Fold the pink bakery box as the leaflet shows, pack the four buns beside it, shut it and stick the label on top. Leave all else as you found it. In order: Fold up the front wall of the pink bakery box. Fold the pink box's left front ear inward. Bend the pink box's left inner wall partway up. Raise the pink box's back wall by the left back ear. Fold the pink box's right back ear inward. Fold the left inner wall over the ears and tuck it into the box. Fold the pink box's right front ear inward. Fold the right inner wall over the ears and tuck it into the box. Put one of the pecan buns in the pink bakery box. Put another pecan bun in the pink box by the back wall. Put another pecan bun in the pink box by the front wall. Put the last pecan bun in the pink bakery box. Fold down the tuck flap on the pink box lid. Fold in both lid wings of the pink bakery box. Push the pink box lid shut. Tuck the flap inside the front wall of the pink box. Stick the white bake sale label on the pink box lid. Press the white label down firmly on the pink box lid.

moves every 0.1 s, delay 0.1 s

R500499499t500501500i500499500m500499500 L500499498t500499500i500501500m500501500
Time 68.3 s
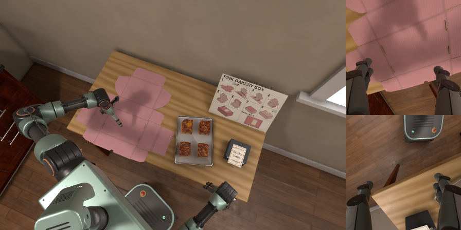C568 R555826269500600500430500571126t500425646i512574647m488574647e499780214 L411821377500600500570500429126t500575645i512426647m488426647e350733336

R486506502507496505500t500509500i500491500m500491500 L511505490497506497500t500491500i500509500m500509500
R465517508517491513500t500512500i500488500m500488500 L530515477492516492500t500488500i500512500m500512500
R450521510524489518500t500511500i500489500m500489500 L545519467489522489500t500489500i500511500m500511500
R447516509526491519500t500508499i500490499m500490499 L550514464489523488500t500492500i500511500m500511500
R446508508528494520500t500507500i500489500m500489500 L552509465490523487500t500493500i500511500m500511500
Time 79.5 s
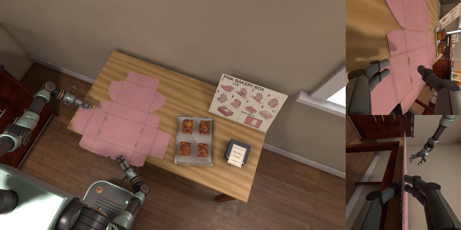C568 R421851321441507580496400506000t500493645i512508646m488507646e433788224 L369834397575564484556426462060t500539646i512462647m488463647e315772331

R480499474501503500500
R480500474500502500500
R481500476500502500500
R488499485
hold
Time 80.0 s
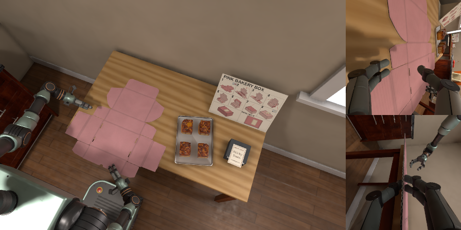C568 R410851308445507583496400506000t500494645i512508646m488507646e424785213 L369834397575565484556426462060t500539646i512463647m488463647e315772331

hold
hold
hold
R500482500494500502500 L505504498500501500500
R501464501489500505500 L508508497500503500500
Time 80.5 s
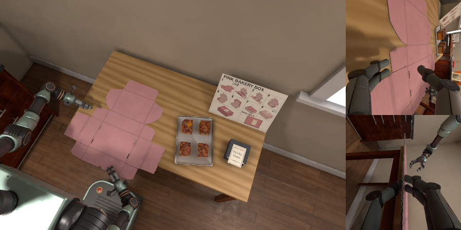C568 R410851306445507583496400506000t500494645i512508646m488507646e423785212 L369834397575565484556426462060t500539646i512463647m488463647e316772331

R501455502487500506500 L507506497
R502456503487500506500
R503457504487500506500
R503459505488500505500 L500500499
R502474503493500503500 L503507498
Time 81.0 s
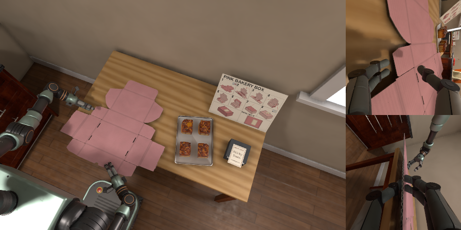C568 R410830308444521580505404529000t500494645i512508646m488507646e418777197 L372837396574565482555426460060t500539646i512463647m488463647e319771333

R501490501 L508513496
R500499499500500501500 L515510493
R500499499 L519505491
L521501490
R500502498501500500500 L520499490
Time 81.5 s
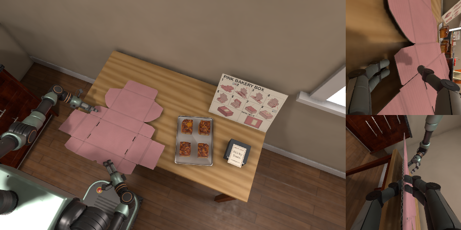C568 R411824309444525579508407535000t500494645i512508646m488507646e417776196 L377842394574565482555426460059t500539646i512463647m488463647e322771333

R499517496505500498500 L513499493
R498533495510500496500 Lm500499500
R497540495512500495500
R497543495513499495500
R498542496513499494500 Lm500498500
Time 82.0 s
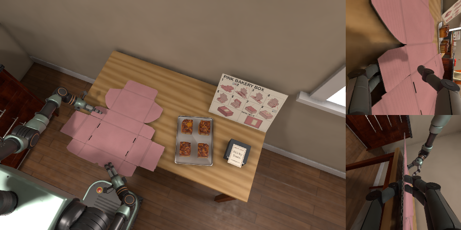C568 R410836307445517581504403523000t500494645i512508646m488507646e418779200 L383842392574565482555426460059t500539646i512462647m488463647e325773330

R499540496512500494500
R500524497507500496500
R500508498 Li500501500
Lm500497500
hold
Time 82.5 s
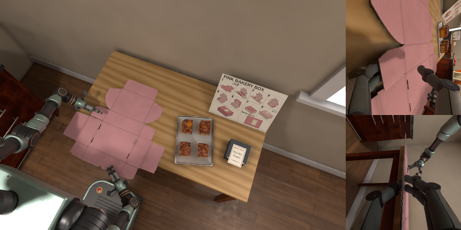C568 R410851306445507583497400507000t500494645i512508646m488507646e423785211 L383842392574565482555426460060t500539646i512462647m488464646e325773330

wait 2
Rt500514493i500489495m500490496 Li500502500m500497501
Rt500501500i500499500m500499500
Rt500498500i500501500m500501500 Lm500496501
Rt500498500i500502500m500503500
Rt500497499i500504499m500504499 Li500501499m500496500
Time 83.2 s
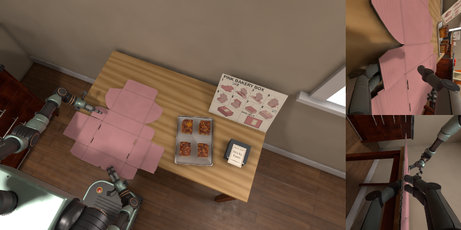C568 R410851306445508583497400507000t500491646i512509646m488508646e423785211 L383842392574565482555426460059t500539646i512462647m488463647e325773330

Rt500492500i500508500m500509500
Rt500482500i500516501m500516501
Rt500476500i500523501m500523501 Li500501500
Rt500473500i500527500m500527500
Rt500477500i500524500m500524500 Lm500495500
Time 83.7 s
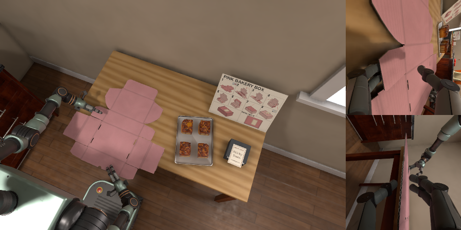C568 R410851306445508583497400507032t500475645i512524647m488524647e423785211 L383842392574565482555426460059t500539646i512463646m488463647e325773330

Rt500485500
Rt500492500
hold
hold
R504499493
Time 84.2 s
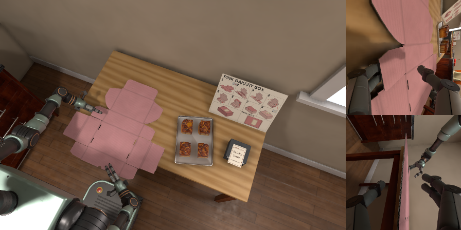C568 R410851306445508583497400507078t500452646i512547647m488547647e423785211 L383842392574565482555426460059t500539646i512463646m488463646e325773330

R511498482
R516497474
R517497472 Li500500501
R514488477496500502500 Lm500495501
R508472488489498506500
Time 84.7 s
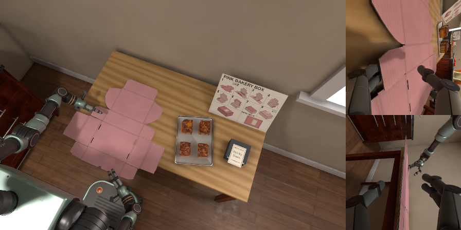C568 R415850297445508583497400507079t500451646i512547647m488547647e427782205 L383842392574565482555426460060t500539646i512462647m488463646e325773330

R503460497485496509500
R503462511481496511500 Lm500495500
R504470525478497512500 Li500502499
R505479537477498512500
R505486548476499512500
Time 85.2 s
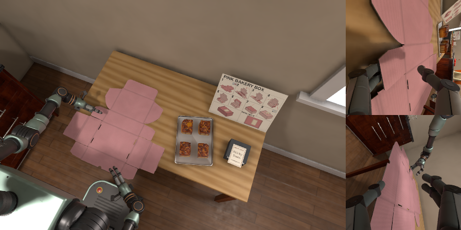C568 R418834299438523575511408537079t500451646i512548647m488547647e431777193 L383841392574565482555426460060t500539646i512462647m488462647e325773330

R505493554476500511500
R506496558476500510500
R506498557475501509500
R506499558475502508500
R506503557474503507500
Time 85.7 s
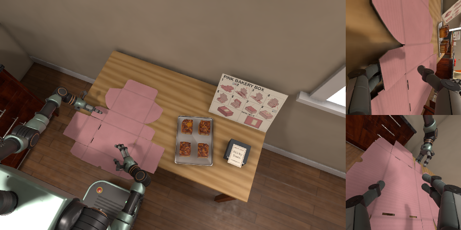C568 R421831327431540560526436572079t500451646i512548647m488547647e433788220 L383842392574565482555426460059t500539646i512463646m488463646e325773330

R506509556473504506500
R505515549474504505500
R505523539476504504500 Li500500499
R505529529479505503500 Li500499500
R503527518485504502500 Li500499500m500494501
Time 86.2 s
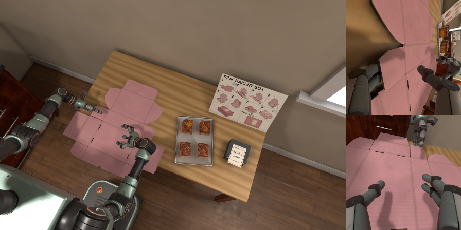C568 R424838355429557541536479591079t500451646i512548647m488547647e438787258 L383842392574565482555426461059t500539646i512463646m488463646e324773330

R501520508492502500500 Li500500501
R500515500 Li500501500
R500513498
R501513497
Li500503500
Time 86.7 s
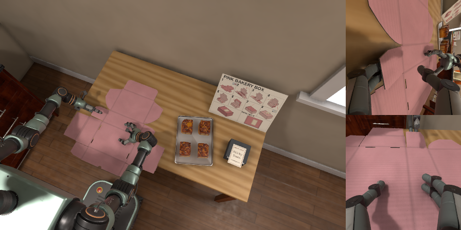C568 R425847360429561536539491592079t500451645i512548647m488546646e441782270 L383841392574565482555426460061t500539646i512461647m488462647e324773330

hold
Rm500502501 Li500504500
Rm500503501
L501494501499500500500
L501482503496499501500
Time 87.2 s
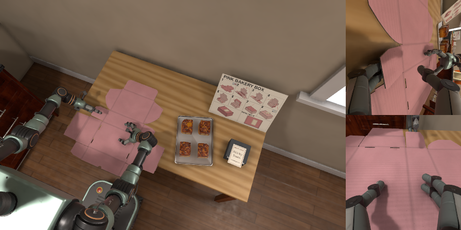C568 R425847360429560536539491592079t500450645i512548647m488546646e442782270 L383841391574565482555426460061t500539646i512462647m488461647e325773330

Rm500504502 L507475502494499502500m500501500
Rt500502501m500505502 L517475497494500503500i500503499m500504499
L526479493494500504500
R500513495m500506502 L531485491494500504500i500503499
Rt500502500m500506501 L532493490494500504500
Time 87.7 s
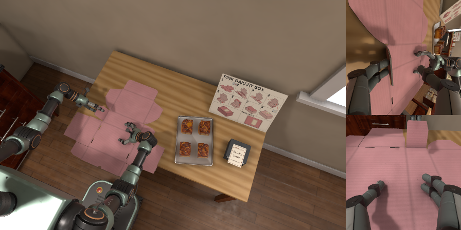C568 R425847360429560537539491591079t500451646i512548647m488546647e442782270 L390830390571566476559426469060t500539646i512463646m488461646e327773329

R500513496m500506501 L533500489495500505500m500501500
Rm500506501 L531507489497500505500
L530512490499500504500
Rm500507501 L527519490500500503500i500501500
L522524492i500499501
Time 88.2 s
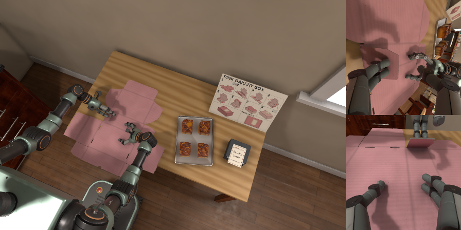C568 R425847360429560537540491591079t500451645i512548647m488546647e442782270 L406832384566570473565429473059t500539646i512464646m488462646e339772329

Rm500507500 L515521495i500498501
L506511499
Rm500508500 Li500499500
hold
hold
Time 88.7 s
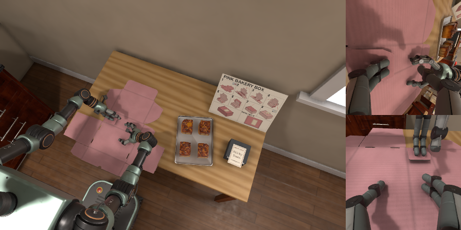C568 R425847360429560537539491591079t500452645i512548647m488547646e442782270 L411839381565571473565429473059t500539646i512463647m488462646e344770330

hold
L495492503
L486475508
Rm500508501 L476465511500500499500
L470465513500500498500
Rm500509501 L467469514500501496500
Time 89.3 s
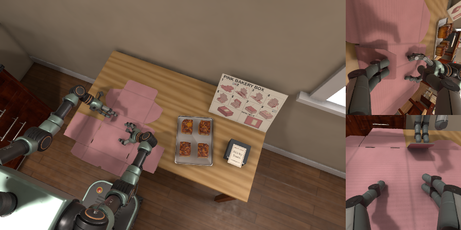C568 R425847360429560537539491591079t500452645i512548647m488547646e442782270 L405830384565571473565429472060t500539646i512463647m488462646e339773328

L465469516501501495500
L472478512500500496500
L487490506500500498500
hold
Rm500509500
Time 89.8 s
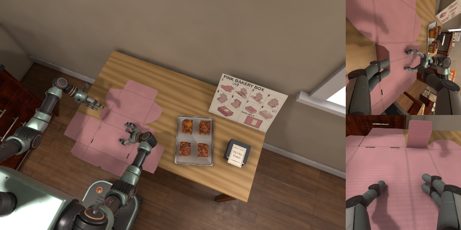C568 R425847360429560537540491591078t500452645i512548647m488547647e442782270 L391817390569567474561426471060t500539646i512463647m488462646e328773329

Rt500500501
hold
hold
Rt500499500 L502502503
Rm500510500
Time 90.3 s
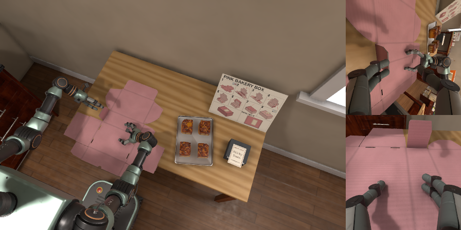C568 R425847360429560536539491592078t500452646i512548647m488547647e442782270 L391817390569567474561426471060t500539646i512463647m488462646e328773330

hold
hold
L494502487510506495500t500495500i500505500m500505500
L488504473520513489500t500488500i500512500m500512500
L485504466525516487500t500488500i500512500m500512500
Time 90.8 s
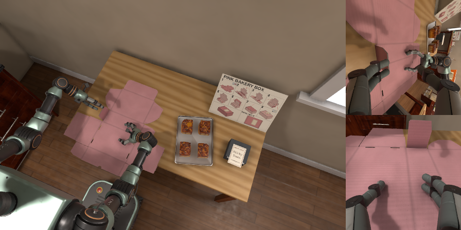C568 R425847360429560536539491592079t500451645i512548647m488546646e442782270 L391818388570567475558426465058t500538646i512463647m488463646e326775327

Rm500511500 L486503467525515488500t500496500i500503500m500503500
L487505467525515488500t500487497i500510498m500510498
Rm500511501 L487506467526515489500t500496499i500503499m500502499
L489506467526514489500t500488497i500509498m500509498
L490507465527513489500t500503501i500499501m500499501
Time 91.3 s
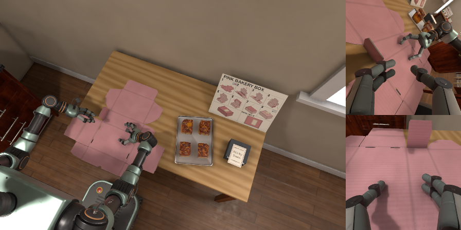C568 R425847360429560536539491592079t500452645i512548647m488547646e442782270 L383820370579560485526445421029t500522644i512477646m488476645e310785305

L491509465527513490500
Rt500498500 L492510466528513492500t500506502
Rm500511500 L493510467528512492500
L493511466528511492500
L493511465529511493500
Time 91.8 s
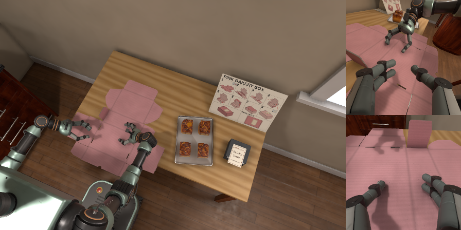C568 R425847360429560537540491591078t500452645i512548647m488547647e442782270 L378824351586551494499490400032t500525645i512476647m488476646e297785283

L494511466530510494500
L494511465530510494500
Rt500497501 L494512464531509495500
L494512466531508495500
L494514466530508496500
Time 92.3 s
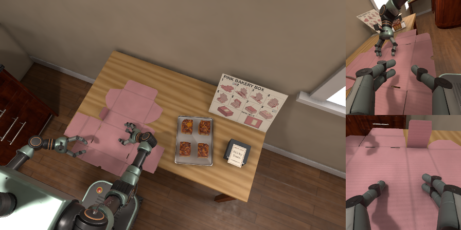C568 R425847360429560537540491591078t500452645i512548647m488548647e442782270 L374829331591542504483545413033t500525646i512476647m488476646e289780261

Rt500496500 L494520467530508497500
L494528470528506498500
L497541482518504499500
Rt500496500 L500550495507502500500
Rt500495500m500511499 L507536508
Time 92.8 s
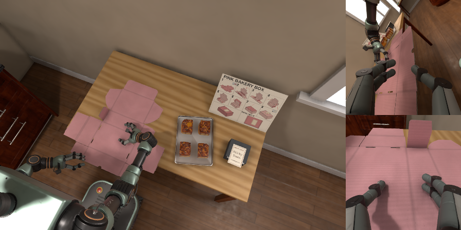C568 R425847360429560536539491591078t500453646i512548647m488548647e442782270 L371842315594533512478581446033t500525646i512476647m488476646e292776249

L512513515
L514501518
L513498518499500501500
L510489515492499504500
L508478513485498509500
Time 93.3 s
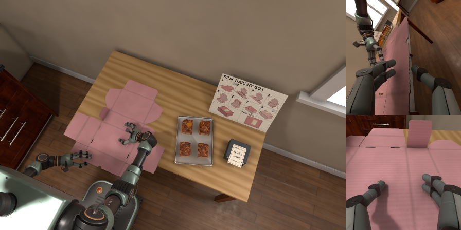C568 R425847360429560536539491592079t500452646i512548647m488548646e442782270 L376851321594533512478582447033t500525646i512476647m488476646e300782256

Rt500495500 L506473512482498511500
L506474514482497511500
Rm500510500 L508477517482496512500
Rt500497500m500506500 L510480520482496512500t500495499
Rt500503500i500497500m500498501 L511484522482497512500
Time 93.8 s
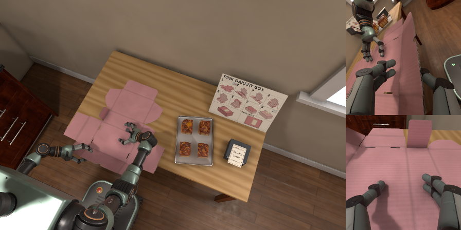C568 R425847360429560536539492592080t500451646i512548647m488550646e442782271 L379840327585552503468557424037t500530646i512476647m488476646e300782257

Rt500507500i500495500m500494501 L511488524482498512500t500492498
Ri500495500 L512490526482498512500
Rm500493500 L513494527482499512500t500491498
Rt500505500i500499500 L515499531483499513500t500491498
Rt500503500i500501500m500494500 L516504534484499513500t500491498
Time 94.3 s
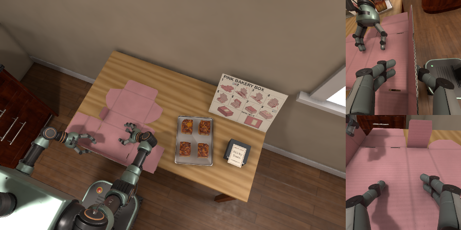C568 R425847360429560536540491591078t500452645i512543647m488551646e442782270 L383834337572568486462522410036t500529646i512476647m488476646e311788273

Ri500502500 L516510534488500510500t500491498
Rt500502500i500503500m500495501 L515515532494500505500
Rt500501500 L511514522
Rm500496501 L506512512500500500500
Rm500496501 L504512507
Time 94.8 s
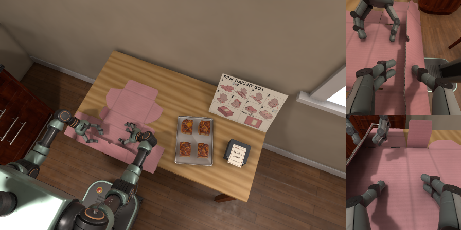C568 R425847361429560536540492591079t500452645i512545647m488550646e442782270 L389839352562574474462500408034t500527646i512476647m488476646e324789294

Ri500501500 L503515506t500490498
Rm500495501 L503515505
Rt500499501 Lt500488498
L502513504
hold
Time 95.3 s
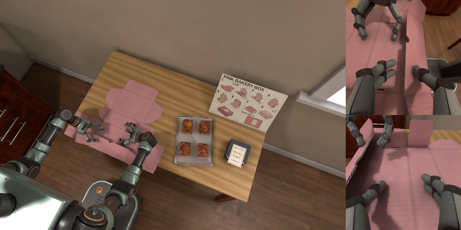C568 R425847360429560536540492591079t500454645i512546647m488552646e442782271 L390841353562574473461498408036t500528645i512476647m488476646e325788297

Lt500487498
Rt500500501m500493501
Ri500499500 Lt500486498
Rt500501500
Lt500485498
hold
Lt500485498
Lt500485498
Rt500499500
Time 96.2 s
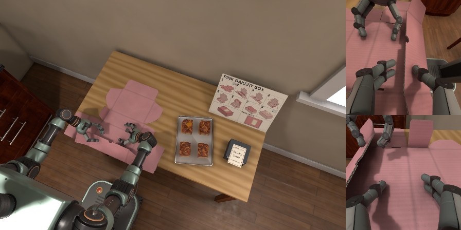C568 R425847360429560536540492591078t500454645i512545647m488552646e442782271 L390840353562574472461498408034t500527646i512476647m488476646e325788297

Ri500501499m500494500 Lt500484497
hold
Ri500501500
Rm500494501
Rt500498500 Lt500484496
Lt500483496
hold
Rt500499501
hold
Lt500483496
Rt500500501i500499500m500493501
Rt500501500i500498500m500492501
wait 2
Lt500482495
Rt500499500i500501500m500493501
L503512505
hold
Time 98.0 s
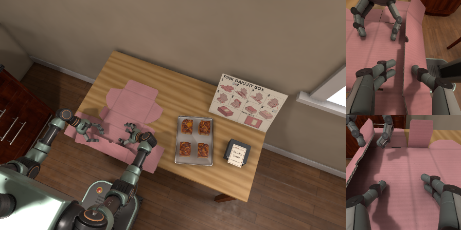C568 R425847360429560536540492591078t500454645i512546647m488553646e442782271 L390841352562574472461497408033t500526645i512476647m488476646e325788297

Ri500501500m500494501
Rt500498501i500501500
hold
hold
Rt500499500m500493500
Rt500501500i500499500m500492500
hold
hold
Rt500500501m500493501
Rt500499500
Ri500501500
Rt500498500m500494501
hold
hold
hold
hold
Lt500482495
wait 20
Lt500482496
hold
hold
hold
hold
hold
hold
hold
hold
hold
hold
Lt500483495
L503510504
L500499497
L496485489
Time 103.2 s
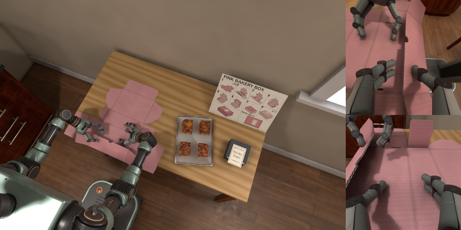C568 R425847360429560536540492591078t500454645i512546647m488553646e442782271 L390841352561574472461497408033t500525645i512476647m488476646e325788296

L493478481505500497500
L490480475508501494500t500495498
L489484473510501491500t500501500
L488484476510501491500t500505502
Ri500501500 L485477486506501494500t500507502
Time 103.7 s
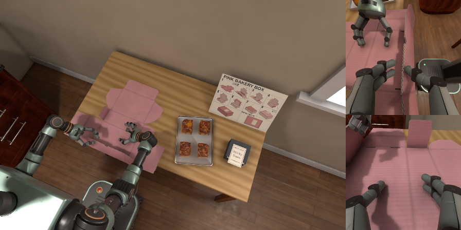C568 R425847361429560537540492591080t500452645i512546647m488550646e442782270 L385831342566572481462510408018t500511642i512476647m488476646e316789281

L481470495t500511503
L487479500t500510502
Lt500508502
L501500500
L501501500500500500500
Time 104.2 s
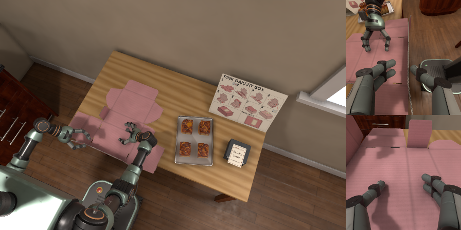C568 R425847361429560537540492591080t500452645i512547647m488550646e442782270 L378821338570570484462517409031t500524645i512476647m488476646e304787277

hold
L498501500t500503500i500496500m500497500
L480499494498500502500t500509500i500491500m500491500
L459498485495500505500
L448499481494500505500
